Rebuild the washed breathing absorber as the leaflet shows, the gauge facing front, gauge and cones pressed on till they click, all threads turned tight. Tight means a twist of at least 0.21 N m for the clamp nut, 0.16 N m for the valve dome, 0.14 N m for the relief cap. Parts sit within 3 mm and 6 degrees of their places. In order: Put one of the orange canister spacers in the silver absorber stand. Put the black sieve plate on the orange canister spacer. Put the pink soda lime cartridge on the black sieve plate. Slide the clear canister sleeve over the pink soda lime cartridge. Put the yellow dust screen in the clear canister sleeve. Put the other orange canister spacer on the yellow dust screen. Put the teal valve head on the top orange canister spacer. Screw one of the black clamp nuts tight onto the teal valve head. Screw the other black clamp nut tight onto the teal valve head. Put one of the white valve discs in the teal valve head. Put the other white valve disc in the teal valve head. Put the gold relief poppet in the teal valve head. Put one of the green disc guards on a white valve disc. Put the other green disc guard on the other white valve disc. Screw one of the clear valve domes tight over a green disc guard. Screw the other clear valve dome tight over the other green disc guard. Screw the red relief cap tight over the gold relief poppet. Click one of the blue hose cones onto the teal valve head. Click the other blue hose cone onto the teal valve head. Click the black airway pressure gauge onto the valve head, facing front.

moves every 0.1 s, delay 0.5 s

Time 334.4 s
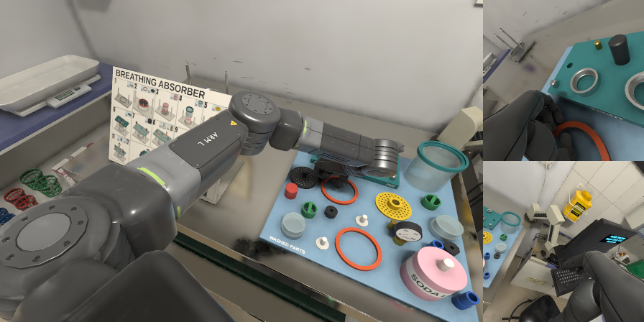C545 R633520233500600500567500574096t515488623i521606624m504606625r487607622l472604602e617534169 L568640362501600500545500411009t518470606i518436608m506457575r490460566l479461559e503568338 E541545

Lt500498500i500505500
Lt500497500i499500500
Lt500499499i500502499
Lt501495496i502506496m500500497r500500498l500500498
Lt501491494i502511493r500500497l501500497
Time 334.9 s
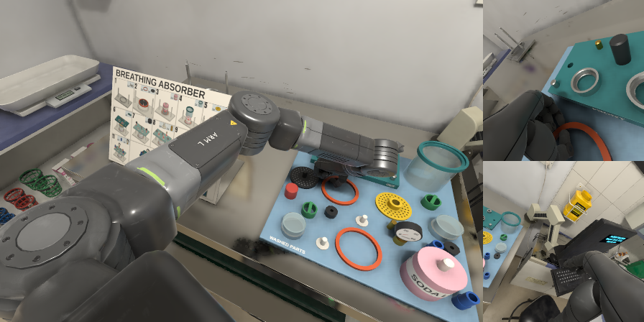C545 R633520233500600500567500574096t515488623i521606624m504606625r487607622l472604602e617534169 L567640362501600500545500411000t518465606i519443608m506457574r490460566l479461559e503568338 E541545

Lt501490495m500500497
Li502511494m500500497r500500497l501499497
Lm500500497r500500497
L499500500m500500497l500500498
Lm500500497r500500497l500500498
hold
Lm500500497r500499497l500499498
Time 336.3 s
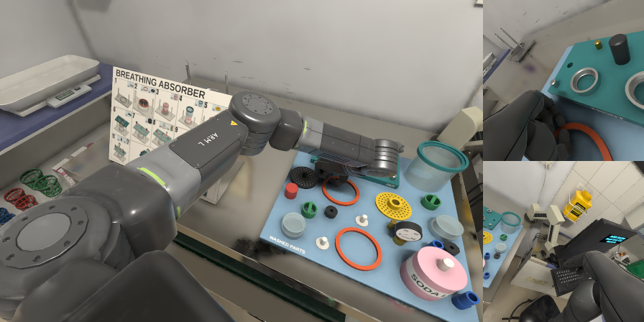C545 R633520233500600500567500574096t515488623i521606624m504606625r487607622l472604602e617534169 L568640362501600500545500411000t518464606i519445608m507456565r490459558l479459552e503568338 E541545

L498487500
L498486500
L498485501
L498485502
L499486503499501500500
L499487503
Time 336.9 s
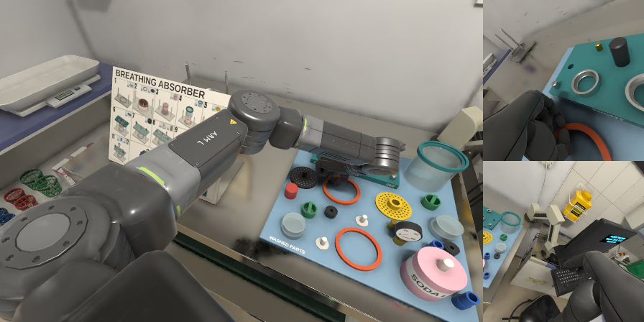C545 R633520233500600500567500574096t515488623i521606624m504606625r487607622l472604602e617534169 L568638362500600500545500411000t518464606i519445608m507455563r490458556l478458551e503567338 E541545

L498486504500502500500
L498486505
L497486507500502500500
L497486509500502500500
L497480514500504500500
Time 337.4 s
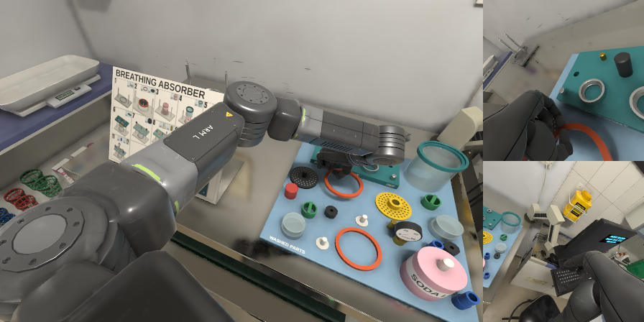C545 R632520233500600500567500574096t515488623i521606624m504606625r487607622l472604602e617534169 L567631363500600499544499410000t518464606i519445608m507455563r490458556l478458551e501563339 E541545

L497472520500505500500e492483504
L495465527500506499500e490480505
L494460531500507499500e490480505
L494457533500508500500e492479503
L495459533500508500500e494481501
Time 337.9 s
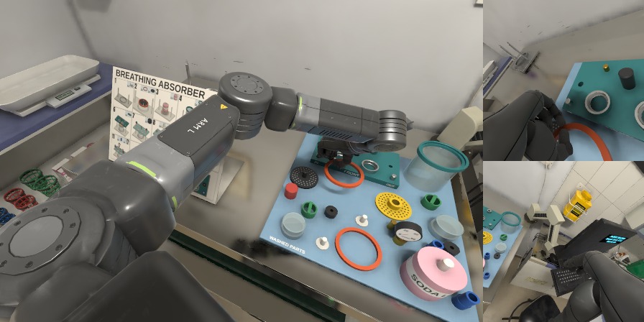C545 R632520233500600500567500574096t515488623i521606624m504606625r487607622l472604602e617534169 L567624366500600500541500409000t518464606i519445608m507455563r490458556l478458551e499560341 E541545

L495460532500507500500e496482499
L495460529500507499500
L495468524501506500500
L496479517501504500500
L498489509
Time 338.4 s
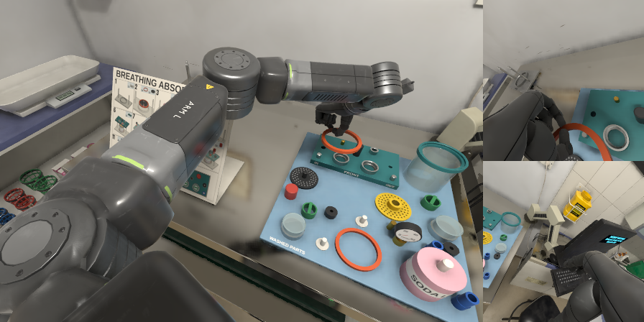C545 R632520233500600500567500574096t515488623i521606624m504606625r487607622l472604602e617534169 L565604382500600499529499404000t518464606i519445608m507455563r490458556l478458551e495550343 E541545

hold
hold
hold
hold
hold
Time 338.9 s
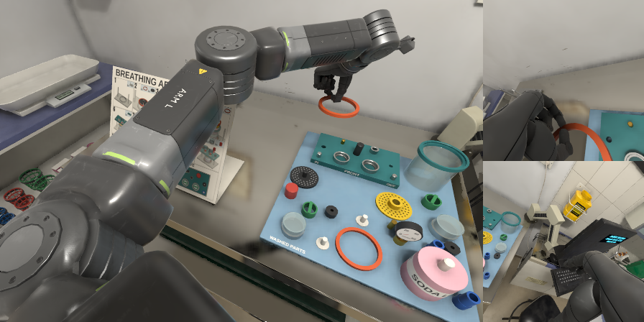C545 R633520232500600500567500574096t515488623i521606624m504606625r487607622l472604602e617534169 L564588395500600500519500402000t518464606i519445608m507455563r490458556l478458551e493542342 E541545

hold
L498499500 B500505499
B499512496
B498520494
B497527492
B497534490
B497541488
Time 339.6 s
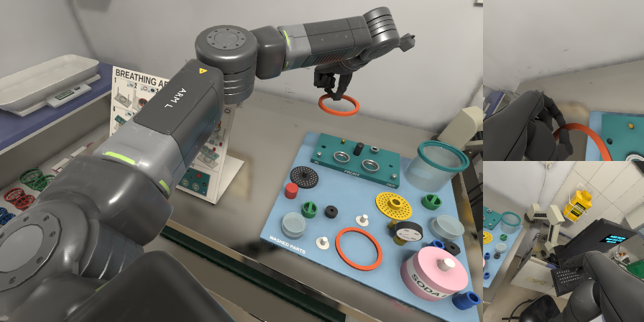C545 R633520232500600500567500574096t515488623i521606624m504606625r487607622l472604602e617534169 L564587395500600500519500402000t518464606i519445608m507455563r490458556l478458551e494542342 E541545

B496548486
B495553484
B495557483
B495561482
B495565481
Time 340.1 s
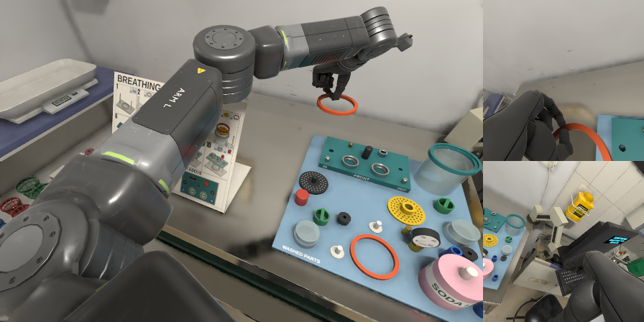C545 R632520233500600500567500574096t515488623i521606624m504606625r487607622l472604602e619534169 L563587396500600500519500402000t518464606i519445608m507455563r490458556l478458551e494542342 E541545

B495567480
B495567480
B495568480
B495566480
B495566481
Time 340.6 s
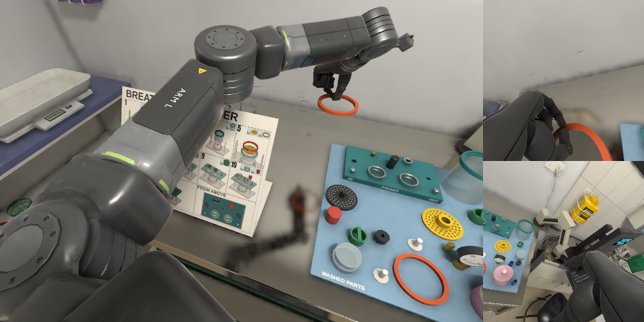C545 R632520233500600500567500574096t515488623i521606624m504606625r487607622l472604602e620534168 L564587395500600500519500402000t518464606i519445608m507455563r490458556l478458551e495542341 E541545

B495563481
B495559482
B495555484
B496551485
B497545487
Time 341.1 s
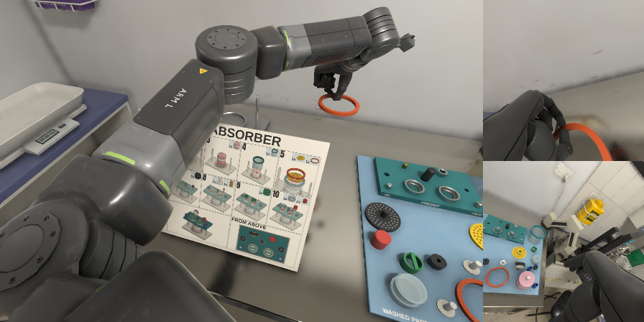C545 R633520232500600500567500574096t515488623i521606624m504606625r487607622l472604602e621534167 L564588395500600500519500402000t518464606i519445608m507455563r490458556l478458551e496542340 E541545

B497538489
B497531491
B498525492
B498517495
B499509497
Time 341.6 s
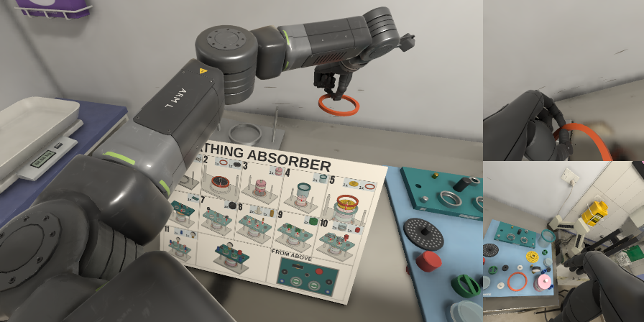C545 R633520232500600500567500574096t515488623i521606624m504606625r487607622l472604602e621534168 L564587395501600500519500402000t518464606i519445608m507455563r490458556l478458551e496542340 E541545

hold
hold
hold
hold
hold
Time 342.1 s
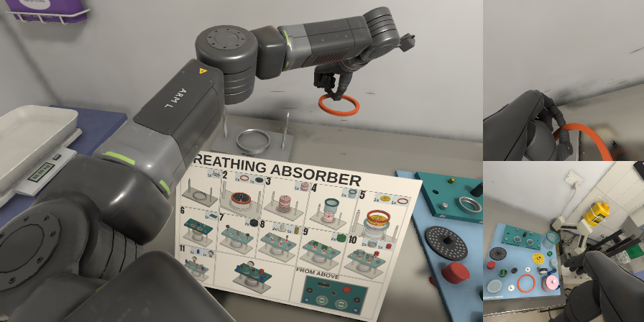C545 R633519232500600500567500574096t515488623i521606624m504606625r487607622l472604602e619534168 L564588395501600500519500402000t518464606i519445608m507455563r490458556l478458551e495542341 E541545

hold
hold
hold
hold
hold
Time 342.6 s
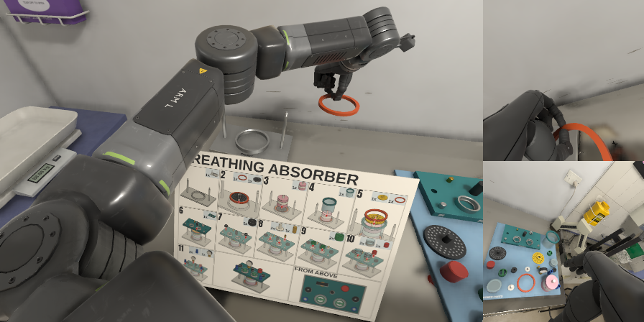C545 R633520232500600500567500574096t515488623i521606624m504606625r487607622l472604602e617534169 L564587395500600500519500402000t518464606i519445608m507455563r490458556l478458551e493542343 E541545

L496490502
L490483507500502500500
L478488518501506500500
L466501528502510500500
L459509534503513500500
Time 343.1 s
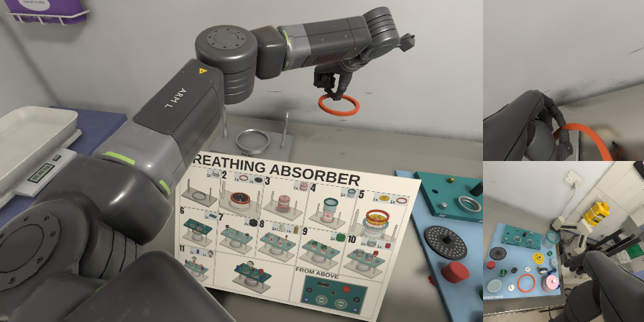C545 R633520232500600500567500574096t515488623i521606624m504606625r487607622l472604602e617534169 L564587395500600500519500402000t518464606i519445608m507455563r490458556l478458551e494542342 E541545

L457510535503514500500e456507512
L457510532503513499500e457506509
L455510527503513499500e452509506
L451511514503513499500e443511503
L448511502503513499500e436509498
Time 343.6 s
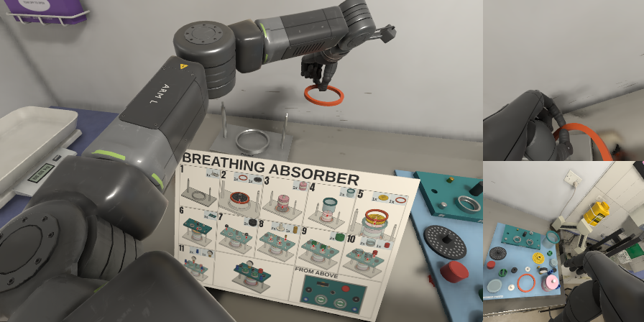C545 R632520232500600500567500574096t515488623i521606624m504606625r487607622l472604602e617534169 L554585404500600502508502400000t518464606i519446608m507455563r490458556l478458551e485541346 E541545

L452519494503513500500e440512494
L462526491503512499500e451514492
L477534493502510499500e469515494
L490538496501508500500e485515497
L499540498e497513499
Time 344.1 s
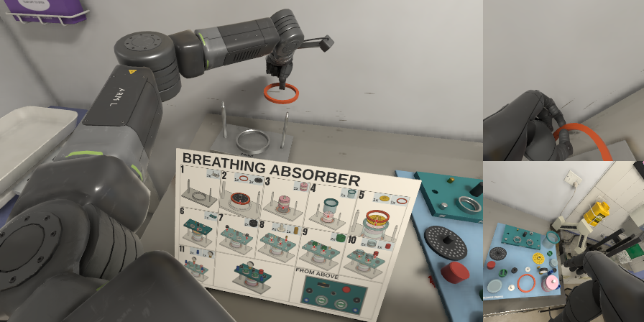C545 R633520232500600500567500574096t515488623i521606624m504606625r487607622l472604602e617534168 L530591418502600507483508402000t518464606i519446608m507455563r490458556l478458551e459546350 E541545

L500541500500501500500e503512501
L501539500
L500538499
L499531499
L499521499
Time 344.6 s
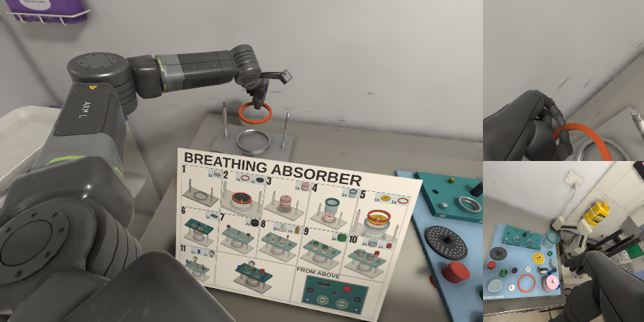C545 R633520233500600500567500574096t515488623i521606624m504606625r487607622l472604602e618534169 L517608415504599511465512407000t517464606i519446608m507455563r490458556l478458551e438553348 E541545

L500510499
hold
hold
hold
hold
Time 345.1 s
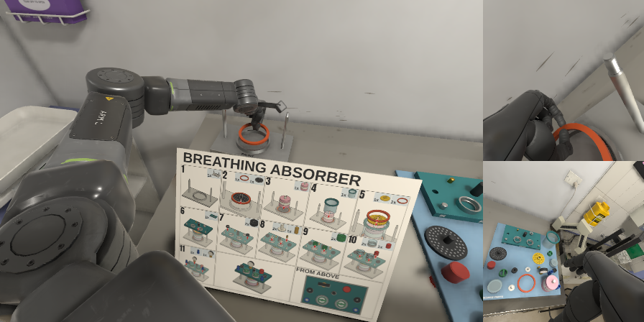C545 R633520233500600500567500574096t515488623i521606624m504606625r487607622l472604602e618534169 L517628415505599511465512407000t518464606i519446608m507455563r490458556l478458551e440560348 E541545

L499499500
L498500501501500500500
L497502502
L497503502501500500500
L499503501
L500503500501500500500
L500504499
L499504499
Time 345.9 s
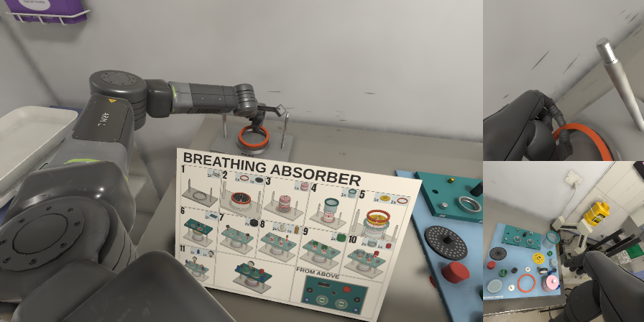C545 R633520233500600500567500574096t515488623i521606624m504606625r487607622l472604602e618534169 L517630416505599511465512407000t518464606i519446608m507455563r490458556l478458551e441561348 E541545

L499504499
L499504500
L499504500
hold
L500500499
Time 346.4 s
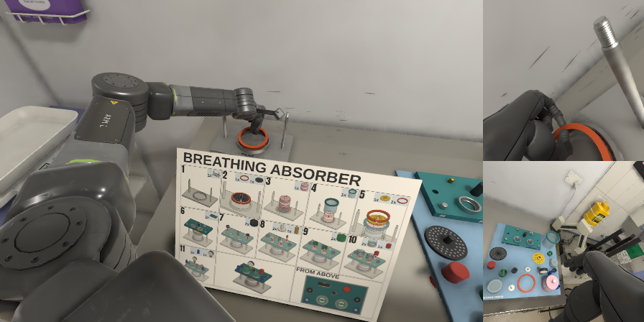C545 R633520233500600500567500574096t515488623i521606624m504606625r487607622l472604602e618534169 L516632417505599513465514407000t518464606i519446608m507455563r490458556l478458551e441563348 E541545

hold
hold
Lt501495498i501506497
Lt501500500i500501500
Lt500501500i500499500
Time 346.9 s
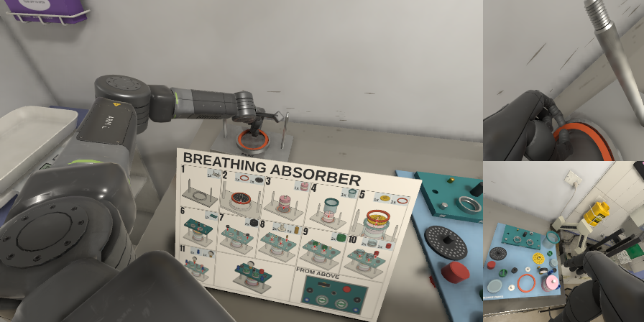C545 R633520233500600500567500574096t515488623i521606624m504606625r487607622l472604602e618534169 L516635417505599513465514407000t518464606i519446608m507455563r490458556l478458551e442564348 E541545

Lt500502500i500498500
Lt500502500i500497500
L499498500t500503500i500496500
L499492500t500506500i499490500m500501504r500501502l501502502
L499485500499500500500t500504500m500502507r500502506l500501503
L500483500495500501500t500502500i499495500m500502507l501502505e502488501
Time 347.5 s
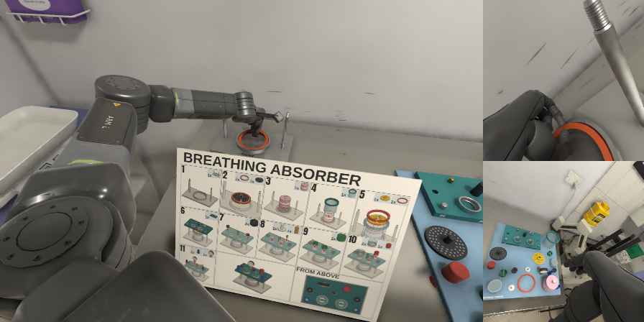C545 R633520233500600500567500574096t515488623i521606624m504606625r487607622l472604602e618534169 L516635417505599513465514407000t518465606i519445608m507455563r490458556l478458551e442564349 E541545

L500486501491500503500m500500507l500501503
L501489501491500503500i500501500r500500502
L500493500494500502500m500500503r500500502l500500502
L500495500497500501500m500500502
Lr500500502
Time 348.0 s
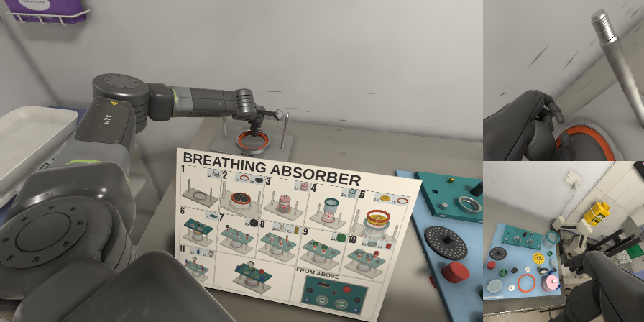C545 R633520233500600500567500574096t515488623i521606624m504606625r487607622l472604602e618534169 L516632417505599512465513407010t518471606i518436607m507456566r490459559l478459553e441563348 E541545

Lr500500502l500500502
hold
L499499499
Lt500502504i499496506m499500504l501500500
Lt500513514i500483516m499496522
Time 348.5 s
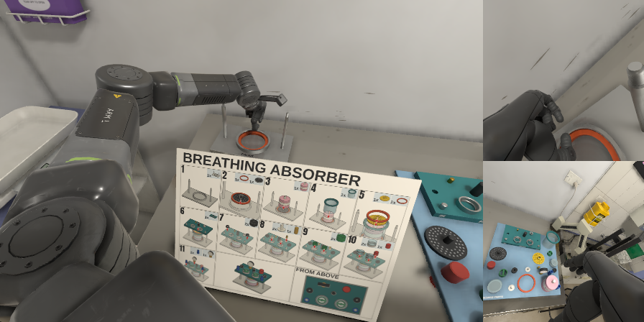C545 R633520233500600500567500574096t515488623i521606624m504606625r487607622l472604602e618534169 L516627417500600500465500406010t518471606i518436607m507457573r490460564l478460557e444559349 E541545

Lt500528518i502469517m498473543
Lt499533513i505467510m499449545l500501501
Lt499529503i506477501m499447527
Lt497516499i505489498m502461508
Li502497499m502481500
hold
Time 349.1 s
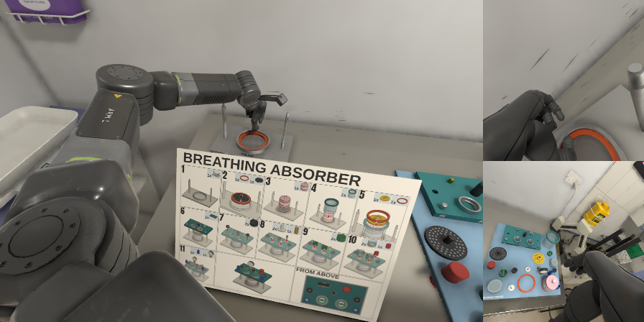C545 R633520233500600500567500574096t515488623i521606624m504606625r487607622l472604602e618534169 L516627417500600500465500406023t518478616i517424620m506456588r490460566l479460559e445559349 E541545

hold
L499488499t500497501i500504501m500505500
L499476499t500491501i500509500m500511500
L501462499t500486501i500511500m500512500
L504452499t500487500m500512500
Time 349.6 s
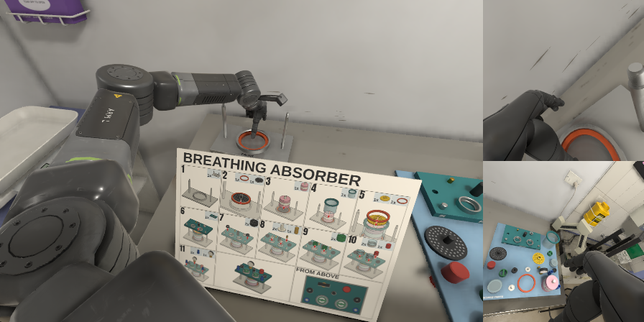C545 R633520233500600500567500574096t515488623i521606624m504606625r487607622l472604602e618534169 L516627417500600500465500406096t515512623i524396625m506395625r490460566l478461560e445559349 E541545

L511448498500499500500t500489500i500508499m500512500e507481501
L520448497t500488500i500512500m500512500e517478503
L530455497500498500500t500486500i500512500m500512500
L539463497500498500500t500488500i500512500m500512500
L547473495500498500500t500499500i500501500m500501500
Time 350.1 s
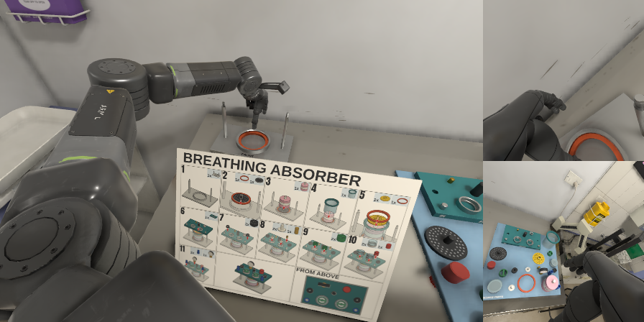C545 R633520233500600500567500574096t515488623i521606624m504606625r487607622l472604602e618534169 L517616417501600500465500406079t515501625i523407626m506405625r490460566l478461560e443556349 E541545

L550479495500498500500t500494499i500504500m500504499r500500499l501500499
L552484495500498500500t500498500i500504500m500504500r500500501l501500500
L553488495500498500500t500497500m500505500
L550491495501498500500t500497500i500502500m500501500r500499500
L543495496501498500500t501487498i500506499m500505499r500500498l500499498
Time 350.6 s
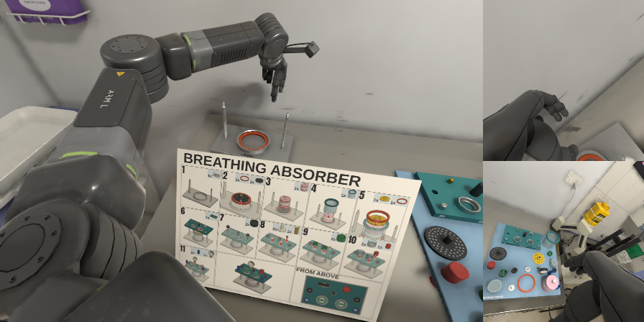C545 R633520233500600500567500574096t515488623i521606624m504606625r487607622l472604602e618534169 L532593415501600500468500405044t515483624i523423625m506423625r490460566l478461560e454547350 E541545

L528504497t500498500i500502500m500501500r500500499l500499500
L512512498t501492498i500505499m500505499r500500498l500500499
L501510500t499506501i500497501m500498501r500500501l500500501
L497503501
Ll500500501
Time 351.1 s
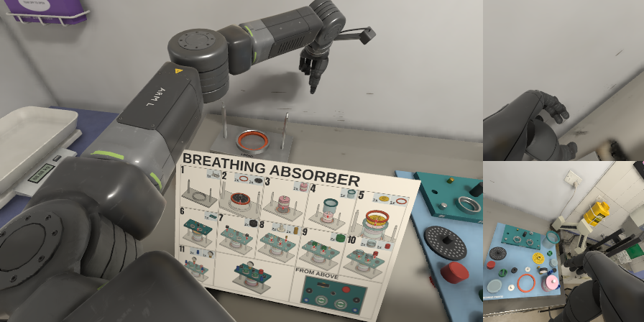C545 R633520232500600500567500574096t515488623i521606624m504606625r487607622l472604602e617534169 L559586413500600500471500404038t515479624i523427625m506427625r490460566l479461560e482544347 E541545

hold
Lt500501500
B498495500
B495486500
B491475501
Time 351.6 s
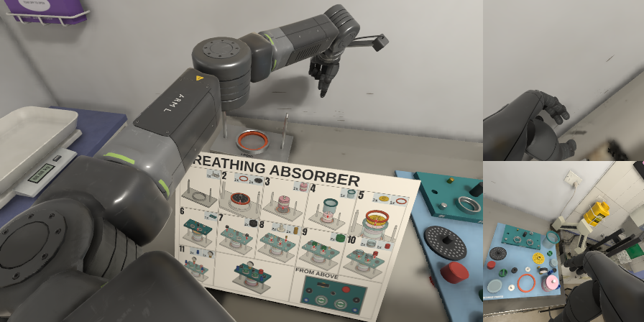C545 R632520232500600500567500574096t515488623i521606624m504606625r487607622l472604602e618534168 L565590412500600500472500404035t515478624i523427626m506428625r490460566l479461559e492546344 E541545

B487465501
B483457500
B481451500
L500498497 B480447501
B479444501
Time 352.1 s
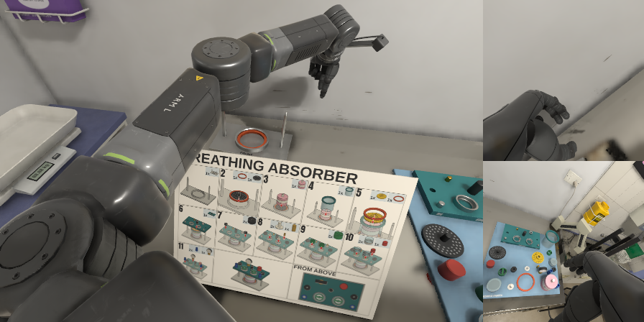C545 R632520232500600500567500574096t515488623i521606624m504606625r487607622l472604602e618534168 L565591411501600499472500404037t515479624i523427626m506427626r490460566l478461560e492546343 E541545

B478443501
B479444501
B480447501
B482451500
B484458500
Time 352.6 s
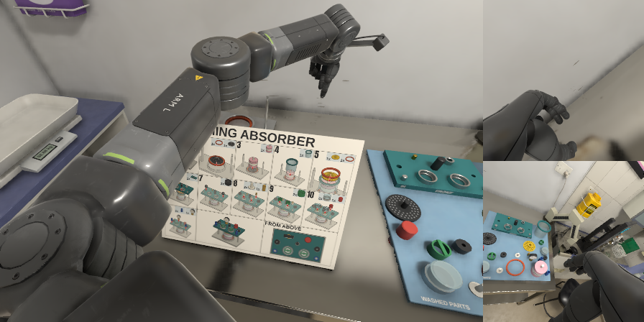C545 R632520232500600500567500574096t515488623i521606624m504606625r487607622l472604602e616535172 L565590412501600500472500404037t515479624i523427626m506427626r490460566l478461560e490546347 E541545

B487465500
B490474501
B494484500
B497494500
hold
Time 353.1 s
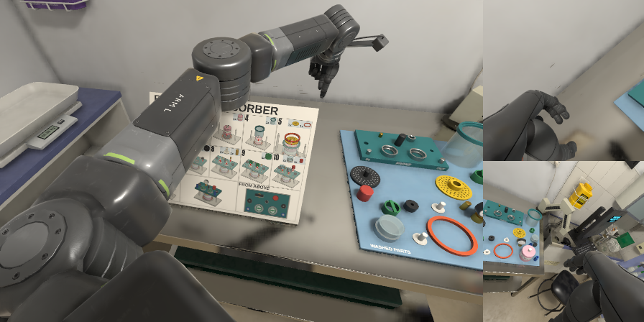C545 R632520233500600501567500574096t515488623i521606624m504606625r487607622l472604602e616535172 L565589413500600500472500404037t515479624i523427626m506427626r490460566l478461560e490546347 E541545

hold
hold
hold
hold
hold
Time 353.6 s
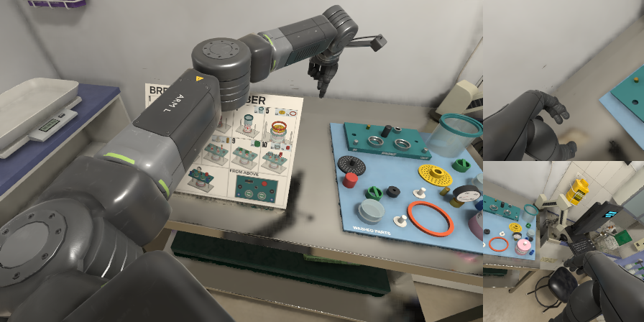C545 R632520233500600500567500574096t515488623i521606624m504606625r487607622l472604602e617534170 L564590413501600500472500404037t515479624i523427626m506427626r490460566l478461560e491547345 E541545

hold
hold
hold
hold
L500491497
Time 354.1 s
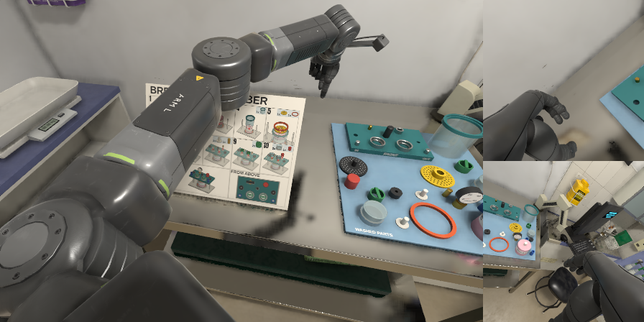C545 R633520232500600500567500574096t515488623i521606624m504606625r487607622l472604602e617535169 L565590412500600500472500404037t515479624i523427626m506427626r490460566l478461560e491546344 E541545

L503486493
L510497483500501500500
L517514474
L521524470500502500500
L522527468
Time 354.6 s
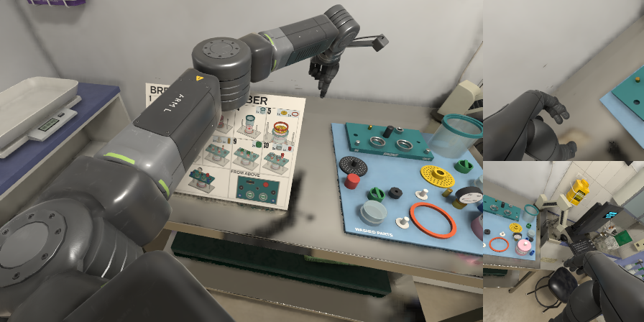C545 R633520232500600500567500574096t515488623i521606624m504606625r487607622l472604602e617534168 L565590412500600500472500404037t515479624i523427626m506427626r490460566l478461560e492546344 E541545

L522528468500502500500
L522528467500502500500e511508495
L522527468500502500500
L522527467500502500500
L520526470
